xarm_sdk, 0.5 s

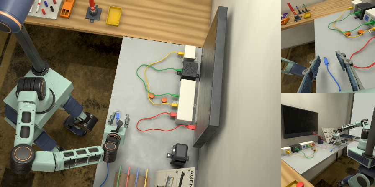R 399 158 102, -32 70 -63, 91 42 1, 56. Base. Camera 735 -241 1721, -18 32 -93, 83 56 3
arm.set_servo_cartesian([399.3, 158.2, 101.8, 178.7, -50.6, 116.0])
arm.set_gripper_position(343)
base.move(0.0, 0.0, 0.0)

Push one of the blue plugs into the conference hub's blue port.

arm.set_servo_cartesian([386.2, 156.7, 64.8, 179.3, -50.4, 124.6])
base.move(0.1, 0.0, 0.0)
